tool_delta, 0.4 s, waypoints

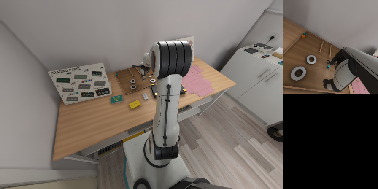R 10 623 732, 0 100 -1, -17 1 99, 42, tips 21 23 176, 22 110 178, 8 62 105, -14 57 93, -30 56 84. Base. Camera 732, 0 78 63, 100 0 0

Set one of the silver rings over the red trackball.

R582541522499500491499t500500500m500500500r500500500l500500500 B500500500
